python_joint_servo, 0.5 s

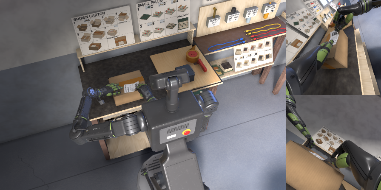R joints 7 6 -53 110 -74 -40 71, 461 72 136, 87 23 -43, 41 13 90, 0, tips 15 41 124, 17 52 125, 6 44 70, -10 40 62, -21 40 55. L joints 38 65 -41 99 107 -56 -51, 470 259 97, 12 -21 -97, -41 88 -24, 23, tips 56 -104 74, 26 -144 97, 0 -140 114, -18 -145 97, -40 -124 85. Torso joints 361. Base. Camera -690 320 1481, 62 -15 -77, -31 -95 -6
right.servo_j([0.127, 0.099, -0.929, 1.928, -1.293, -0.697, 1.241])
right.gripper.move(0.000)
right.move_thumb(0.015, 0.041, 0.124)
right.move_index(0.017, 0.052, 0.125)
right.move_middle(0.006, 0.044, 0.070)
right.move_ring(-0.010, 0.040, 0.062)
right.move_little(-0.021, 0.040, 0.055)
left.servo_j([0.667, 1.130, -0.709, 1.724, 1.870, -0.975, -0.893])
left.gripper.move(0.023)
left.move_thumb(0.056, -0.104, 0.074)
left.move_index(0.026, -0.144, 0.097)
left.move_middle(0.000, -0.140, 0.114)
left.move_ring(-0.018, -0.145, 0.097)
left.move_little(-0.040, -0.124, 0.085)
torso.move(0.361)
base.move(0.000, 0.000, 0.000)

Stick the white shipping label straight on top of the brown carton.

right.servo_j([0.203, 0.068, -0.965, 1.967, -1.089, -0.761, 0.898])
right.move_thumb(0.016, 0.050, 0.121)
right.move_index(0.018, 0.043, 0.122)
right.move_middle(0.007, 0.044, 0.065)
right.move_ring(-0.010, 0.041, 0.058)
right.move_little(-0.021, 0.041, 0.052)
left.servo_j([0.774, 1.111, -0.653, 1.505, 2.006, -1.276, -1.121])
left.gripper.move(0.028)
left.move_thumb(0.055, -0.104, 0.074)
left.move_index(0.027, -0.145, 0.095)
left.move_middle(0.004, -0.153, 0.102)
